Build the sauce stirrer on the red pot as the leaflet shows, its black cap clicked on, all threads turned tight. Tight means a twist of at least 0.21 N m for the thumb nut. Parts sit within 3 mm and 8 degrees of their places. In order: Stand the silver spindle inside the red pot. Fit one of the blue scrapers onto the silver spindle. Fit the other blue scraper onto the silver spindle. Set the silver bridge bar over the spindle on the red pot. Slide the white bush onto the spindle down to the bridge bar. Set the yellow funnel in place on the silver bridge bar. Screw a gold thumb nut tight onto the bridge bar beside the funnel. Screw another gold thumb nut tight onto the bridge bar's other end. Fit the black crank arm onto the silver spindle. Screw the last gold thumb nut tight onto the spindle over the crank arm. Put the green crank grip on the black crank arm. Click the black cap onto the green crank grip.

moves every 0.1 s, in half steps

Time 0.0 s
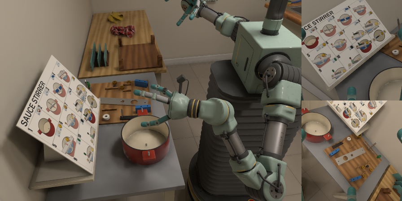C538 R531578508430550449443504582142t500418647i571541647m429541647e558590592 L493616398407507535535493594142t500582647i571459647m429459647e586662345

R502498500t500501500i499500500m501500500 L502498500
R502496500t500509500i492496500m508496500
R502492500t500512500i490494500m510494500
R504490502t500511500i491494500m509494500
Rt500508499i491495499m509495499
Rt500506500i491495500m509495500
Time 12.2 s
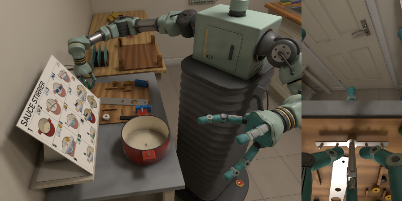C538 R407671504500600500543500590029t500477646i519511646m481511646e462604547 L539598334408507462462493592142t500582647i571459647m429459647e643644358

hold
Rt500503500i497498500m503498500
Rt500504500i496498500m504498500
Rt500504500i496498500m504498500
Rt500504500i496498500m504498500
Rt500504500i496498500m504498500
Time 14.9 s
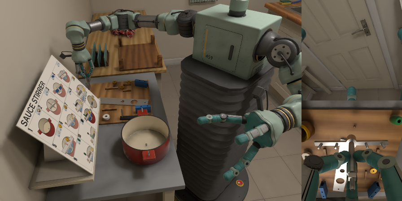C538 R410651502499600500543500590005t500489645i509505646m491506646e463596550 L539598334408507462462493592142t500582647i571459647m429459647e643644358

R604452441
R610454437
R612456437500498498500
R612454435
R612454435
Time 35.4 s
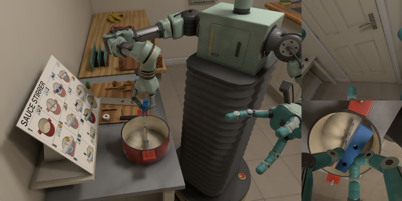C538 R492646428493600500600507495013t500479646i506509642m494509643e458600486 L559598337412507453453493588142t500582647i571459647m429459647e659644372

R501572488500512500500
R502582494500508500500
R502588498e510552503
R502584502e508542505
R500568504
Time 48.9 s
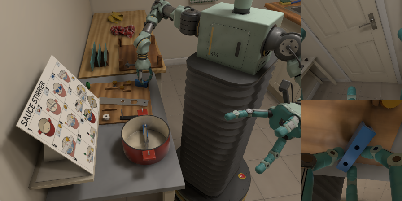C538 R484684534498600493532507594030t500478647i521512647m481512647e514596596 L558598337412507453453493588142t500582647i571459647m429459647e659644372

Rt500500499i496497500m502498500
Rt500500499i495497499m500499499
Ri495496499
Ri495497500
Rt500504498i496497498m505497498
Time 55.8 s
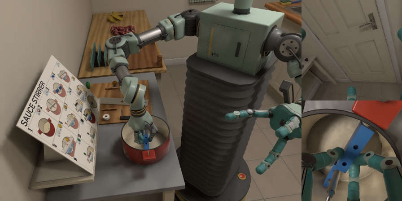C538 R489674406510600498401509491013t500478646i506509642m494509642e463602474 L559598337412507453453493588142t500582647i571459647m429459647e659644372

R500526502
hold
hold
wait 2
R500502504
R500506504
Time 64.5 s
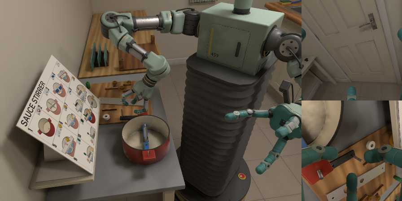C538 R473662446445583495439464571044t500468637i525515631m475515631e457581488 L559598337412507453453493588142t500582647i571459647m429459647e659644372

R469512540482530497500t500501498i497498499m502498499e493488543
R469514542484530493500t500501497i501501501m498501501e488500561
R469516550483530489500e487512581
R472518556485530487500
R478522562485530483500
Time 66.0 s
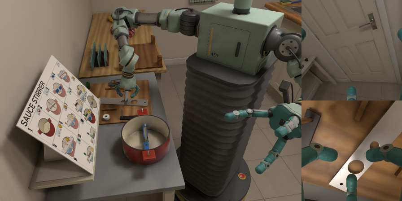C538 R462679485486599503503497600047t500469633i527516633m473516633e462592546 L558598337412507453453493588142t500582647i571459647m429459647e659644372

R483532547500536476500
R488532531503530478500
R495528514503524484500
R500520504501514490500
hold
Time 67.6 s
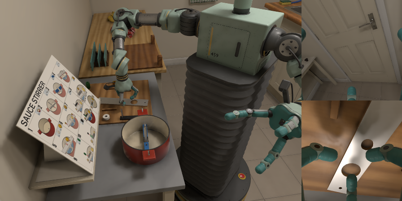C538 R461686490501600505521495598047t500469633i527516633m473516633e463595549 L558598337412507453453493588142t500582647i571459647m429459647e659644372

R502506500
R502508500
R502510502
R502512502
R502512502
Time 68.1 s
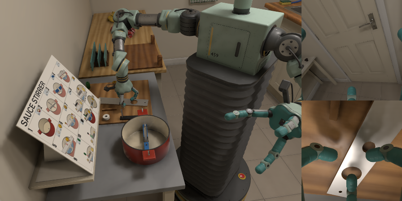C538 R461689490501600505521495598047t500469633i527516633m473516633e463595549 L558598337412507453453493588142t500582647i571459647m429459647e659644372

R502512502
R502510502
R502510502
R502510502
R502510502
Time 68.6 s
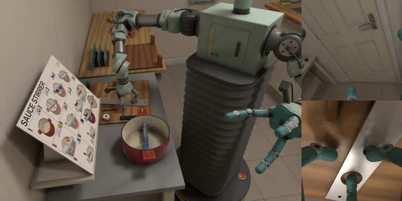C538 R461692490501600505521495598047t500469633i527516633m473516633e463596548 L558598337412507453453493588142t500582647i571459647m429459647e659644372

R502510500
R502510500
R502508500
R502504502
hold
R502498502i501500500
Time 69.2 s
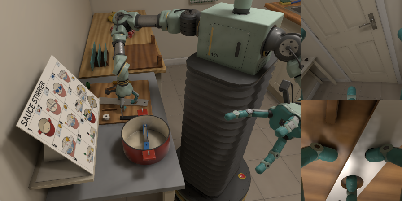C538 R461694490500600505521495598047t500469633i527516632m473516633e462597547 L559598337412507453453493588142t500582647i571459647m429459647e659644372

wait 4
Ri501500501
R500498502i500499500m501500500
R500502502t500503499i496497498m505497498
R500504502t500507497i490494495m510494495
Rt500511495i485491492m515491491
Rt500512494i483491490m518490489
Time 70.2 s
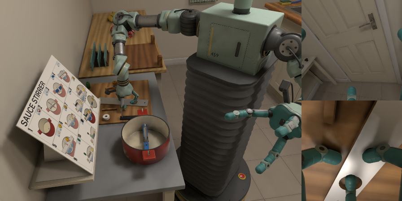C538 R461694490500600505521495598034t500477629i524511630m476511631e462597547 L559598337412507453453493588142t500582647i571459647m429459647e659644372

Rt500508497
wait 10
R502494500
R502486500
R502476500
R502470500
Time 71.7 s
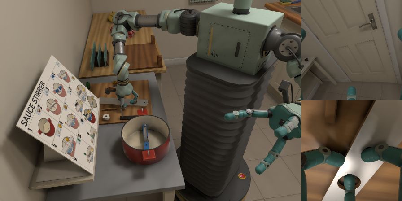C538 R461693490501600505521495598032t500480629i524509631m476510631e463597547 L558598337412507453453493588142t500582647i571459647m429459647e659644372

R502466500
R502464500
R502462500i482495489m517495490
R502464500
R502472500m516495491
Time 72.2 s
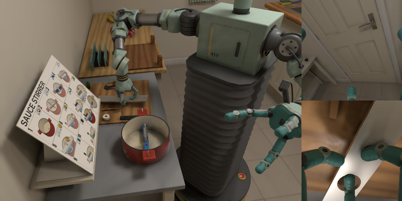C538 R461686490501600504521496598032t500480629i525509632m476509630e464595550 L558598337412507453453493588142t500582647i571459647m429459647e659644372

hold
hold
hold
R502478500i481496488
R502458500
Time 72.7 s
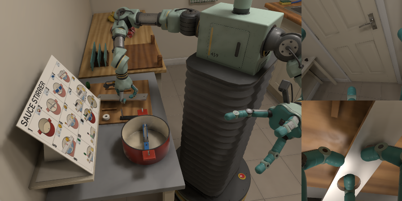C538 R461683490501600505521495598032t500480629i524509632m476509630e464594551 L558598337412507453453493588142t500582647i571459647m429459647e659644372

R502444500
R502440502
R502442502
R502440502
R502442500m516496492
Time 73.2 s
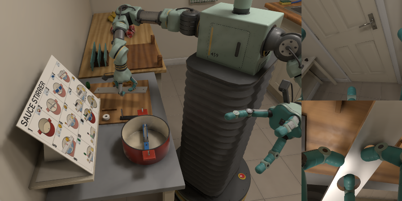C538 R461671490501600504521496598032t500480629i524509632m476509630e466591554 L558598337412507453453493588142t500582647i571459647m429459647e659644372

R504440498500498500500
R509442489500492500500
R517440479500486500500i481496487
R526440462500476500500
R535438450498466500500
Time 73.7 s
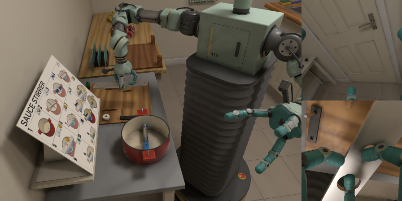C538 R464659486501600504511496599032t500480629i524509632m476509631e465589554 L558598337412507453453493588142t500582647i571459647m429459647e659644372

R542438439496460500500e474472446
R546438435496456500500e474466434
R548438433496454498500
R548440433498454498500
R548442431496454500500
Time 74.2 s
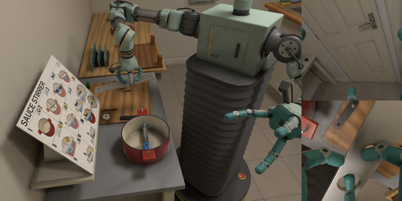C538 R473646471501600501478499597032t500480629i524509632m476509631e460582541 L558598337412507453453493588142t500582647i571459647m429459647e659644371

R550448431496454500500
R549454429496454500500
R549462429496456500500
R547472425496456500500
R547480423494454500500i480495486
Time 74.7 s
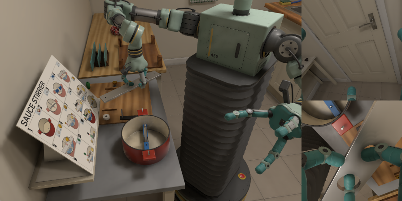C538 R484638455501600499446501584032t500480628i524509632m476509631e456575522 L558598337412507453453493588142t500582647i571459647m429459647e659644371

R549490423494454500500
R549496421494454500500
R549506421496454502500
R547512421496456502500
R545520425494456502500m517497492
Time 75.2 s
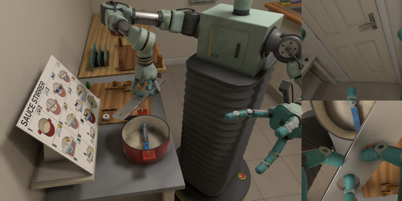C538 R493639439501600497422503563032t500480629i524509632m476509631e457573500 L559598337412507453453493588142t500582647i571459647m429459647e659644371

R541522429494458502500
R536526440494460502500
R533528448494462502500t500503498
R525532458496466502500
R522534466496468502500m517497493
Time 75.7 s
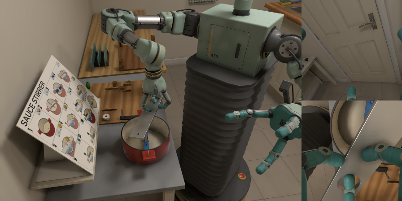C538 R501647424501600494406503534032t500480628i524509632m476509631e459576484 L559598337412507453453493588142t500582647i571459647m429459647e659644371

R516536475496470502500
R511538483496472502500
R506540494496474502500m517497492
R504542498496476502500
R502544502496478502500
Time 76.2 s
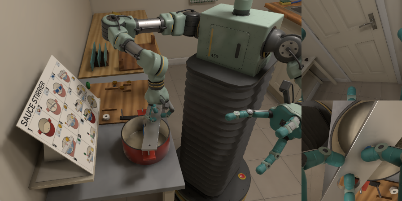C538 R503657420501600493401502514032t500480628i524509632m476509631e460581479 L559598337412507453453493588142t500582647i571459647m429459647e659644371

R500546504496478502500
R500546504496478502500i480495485
R500544504496478502500
R500544502496478502500
R500542502496480502500
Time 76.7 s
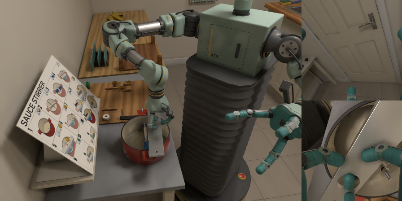C538 R503666420501600491400501499032t500480628i524510631m476509632e460587478 L559598337412507453453493588142t500582647i571459647m429459647e659644371

R500528504498486500500i481495486
Rm518497491
R500500502498498500500m518498491
hold
hold
R500498504t500502499i485495490m514498494
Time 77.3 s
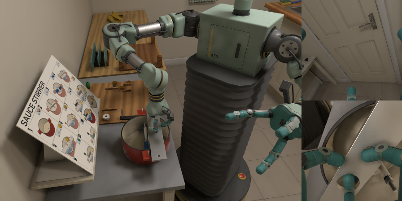C538 R503670420501600491400501493032t500480628i524510631m476509631e460589477 L559598337412507453453493588142t500582647i571459647m429459647e659644371

Rt500501499i494498497m505499498
Rt500499500i501500500m499500500
Rt500498500i502501500m498501500
Rt500496501i503502500m497502500
Rt500493502i504503501m496503501
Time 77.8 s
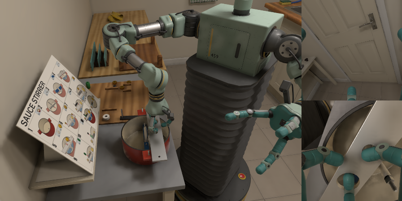C538 R503670420501600490400501493035t500478629i525510631m474509631e460589478 L559598337412507453453493588142t500582647i571459647m429459647e659644371

R500498502t500493503i502504501m498504501
Rt500494503i501504501m499504501
Rt500496502m500504501
hold
Ri500501500m500502500
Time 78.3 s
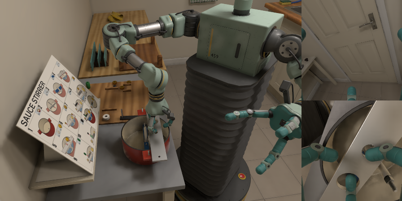C538 R503670420501599490400501493046t500470632i527515632m472514633e460589478 L559598337412507453453493588142t500582647i571459647m429459647e659644371

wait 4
R500498504
hold
R498498504
hold
hold
hold
R500476502
R500454502
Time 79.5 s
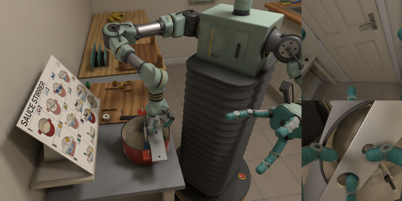C538 R503670420502599490400501493046t500469632i527515632m472516632e460589478 L559598337412507453453493588142t500582647i571459647m429459647e659644371

R502436502
R502436504
R502454504
hold
hold
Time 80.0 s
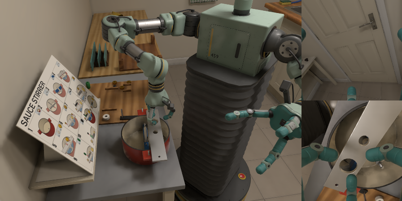C538 R503659421501599490400501493047t500469632i527515632m472516632e460582480 L559598337412507453453493588142t500582647i571459647m429459647e659644371

hold
hold
R500498502t500494506i505503506m495503506
Rt500479513i519511513m482511513
Rt500461515i529517515m471517515
Rt500460508i534520508m467519508
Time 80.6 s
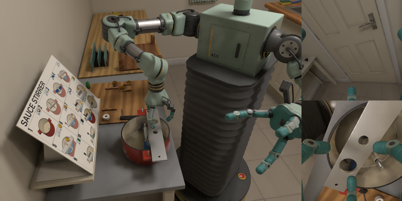C538 R503659420501599490400501493086t500448646i544525645m456526645e460582479 L559598337412507453453493588142t500582647i571459647m429459647e659644371

Rt500473501m477513502
Rt500485498i516509498m484509498
hold
hold
Ri501501500m499501500
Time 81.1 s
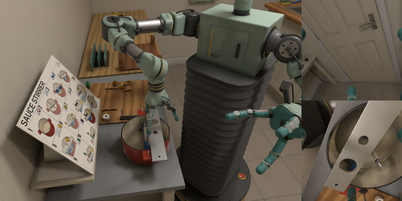C538 R503659420501599490400501493142t500418647i571541646m429541646e460582479 L559598337412507453453493588142t500582647i571459647m429459647e659644371

R500498502500502500500t500506500i496498500m504498500
R496496498502514498500t500513500i489494500m511494500
R489494493506526498500t500512500m510494500
R485494489508536497500t500509500i490495500m510494500
R485496489508540499500t500506500i490494500m510494500
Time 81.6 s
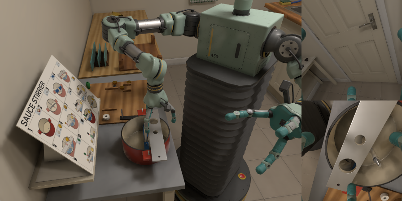C538 R502659420502600492400502503124t500430647i561535647m439535647e460582478 L559598337412507453453493588142t500582647i571459647m429459647e659644371

R489504493508540499500t500505500i490494500m510494500
R494510496508540499500t500505500i490494500m510494500
R498516498506540502500t500506500i490494500m510494500
R500516500506538502500t500507500i490494500m510494500
R500512502504526502500t500508500i491495500m509495500
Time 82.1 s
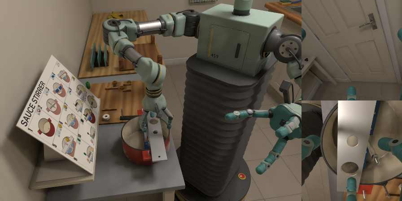C538 R500661418500600498406501533095t500439647i546527647m454526647e462585475 L559598337412507453453493588142t500582647i571459647m429459647e659644371

Rt500509500i496498500m504498500
Rt500509500i496498500m504498500
Rt500509500m502499500
Rt500499500m502499500
Rt500505499i490494498m510494498
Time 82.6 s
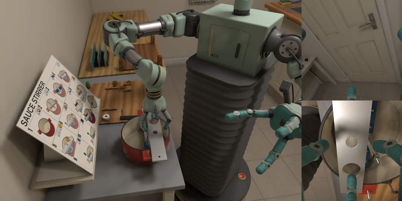C538 R500662418500600499409500541075t500452647i538522647m461522647e462585474 L559598337412507453453493588142t500582647i571459647m429459647e659644371

R500498502i499500500m501500500
R502502502t500509499i492495499m508495499
R502504500500502502500t500501501i505502501m496502501
R502508500t500499500
R502508502t500498500
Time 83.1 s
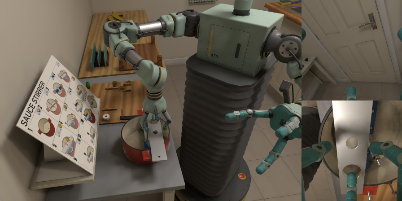C538 R500663417499600499409499541067t500457647i536520647m465520647e462586474 L559598337412507453453493588142t500582647i571459647m429459647e659644371

R500510502i502502500m497502500
R500510504
R500510504
R500510504
R500510502
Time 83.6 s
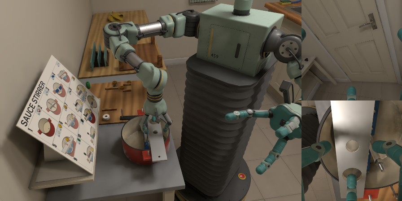C538 R501666418499600500409499541072t500456646i538522647m462522647e462588473 L559598337412507453453493588142t500582647i571459647m429459647e659644371

R500510502
R500510502
R500510502
R500510502500500500500
R500510502
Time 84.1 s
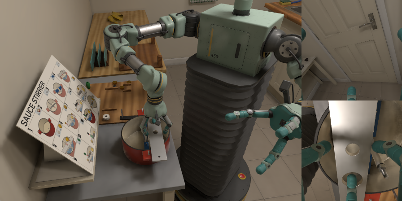C538 R501668417499600500409499541072t500456646i538522647m462522647e462589473 L559598337412507453453493588142t500582647i571459647m429459647e659644371

hold
hold
hold
Rt500504500i496498500m504498500
Rt500505500i496497500m504497500
Ri496497500m504497500
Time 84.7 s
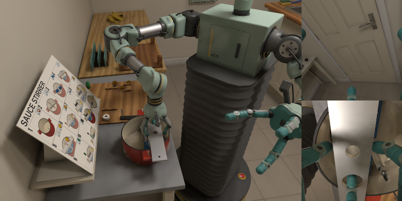C538 R501670417499600500409499541067t500459646i536521647m464521647e462590473 L559598337412507453453493588142t500582647i571459647m429459647e659644371

Rt500505500i500499500m505497500
R500498504t500500501i501500500m505498500
Rt500499500m505498500
Rm505497500
Rt500506498i493496498m506496498
Rt500515496i483490495m515491494
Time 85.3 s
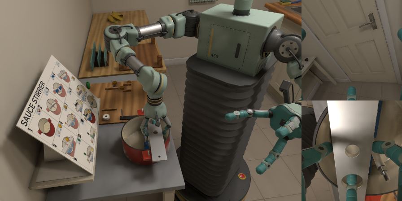C538 R501670418499600500409499541061t500461646i536521647m470517647e462590473 L559598337412507453453493588142t500582647i571459647m429459647e659644371

Rt500522494i474485491m524486489
R500494502t500522493i474484490m525486488
R500478502
R500462502i476482490m519489491
R500448502i477481490m517490492
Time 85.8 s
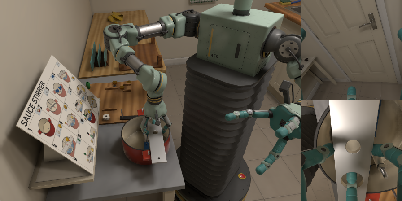C538 R500667417499600500409499541051t500464646i532522646m478513644e462588473 L559598337412507453453493588142t500582647i571459647m429459647e659644371

R500444502i477480489m515492493
R500440504t500521493i477479489m513493494
R496444506
R473454514500498500500
R447468523500496500500i478478489m513493495
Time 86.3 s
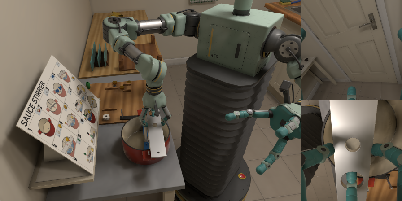C538 R500657418499600500409499541050t500464646i532521646m479512643e462581475 L559598337412507453453493588142t500582647i571459647m429459647e659644371

R438486528
R448500525498496498500
R469504516i478477489m512494495
R487502509
Ri479477490m512494496
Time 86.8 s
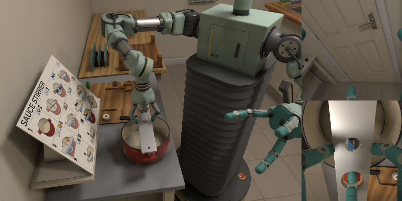C538 R489656422500600500408500539050t500464646i533520646m479513644e459580483 L558598337412507453453493588142t500582647i571459647m429459647e659644371

hold
hold
R500496504498500500500i478477489m509494496
R498500506491500493500
R499502508487500487500
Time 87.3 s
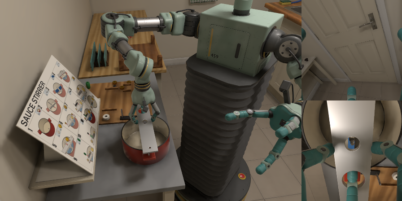C538 R490656422500600499408500539050t500464646i534519646m480513644e459581484 L559598337412507453453493588142t500582647i571459647m429459647e659644371

R499506510485502485500
R499508508489500489500m507494497
R500510506494500494500
R500508502
R502508500
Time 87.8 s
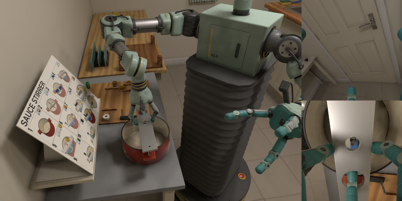C538 R489658423508599492408510539050t500464646i534519646m480513644e457585490 L559598337412507453453493588142t500582647i571459647m429459647e659644371

R502508502i478477488m506495498
R502510502
R500510504
R500510502
R500508502t501521493i478476488m505495498
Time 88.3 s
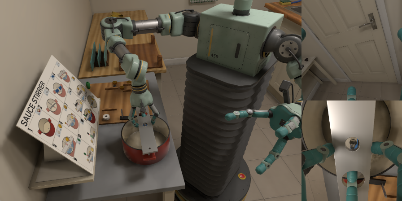C538 R489661423508599492408510539051t500464646i534519646m479513645e457587490 L559598337412507453453493588142t500582647i571459647m429459647e659644371

R500508502
R502508504
R502510504m504496499
R500510502
R500510502
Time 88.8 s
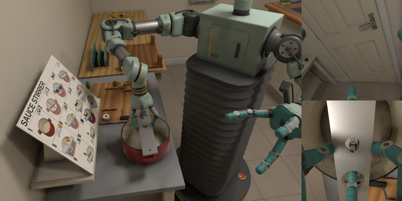C538 R490664423508599492408510539051t500463646i534519646m479513645e457589490 L559598337412507453453493588142t500582647i571459647m429459647e659644371

R500496502
hold
hold
hold
hold
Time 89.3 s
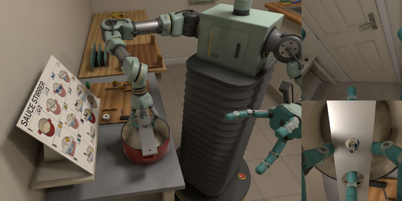C538 R489664423508599492408510539051t500463646i534519646m479513645e457589490 L559598337412507453453493588142t500582647i571459647m429459647e659644371

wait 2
R500500502
R500504502
R500508502t501522492m503497498
R500512502
R500496502
hold
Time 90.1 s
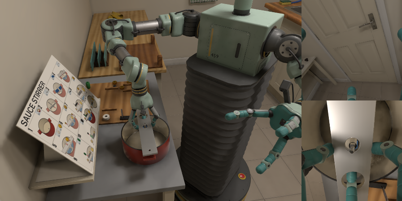C538 R489664423508599491408510539051t500464646i534519646m478513645e457589490 L559598337412507453453493588142t500582647i571459647m429459647e659644371

hold
hold
hold
hold
R502486504
R502474504
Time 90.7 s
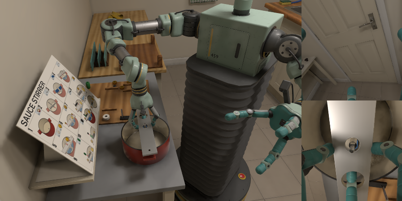C538 R489663423508599492408510539051t500464646i534520646m478512645e457589490 L559598337412507453453493588142t500582647i571459647m429459647e659644371

R500464502
R500464502
R500464504500502498500
R502466502
R500474502
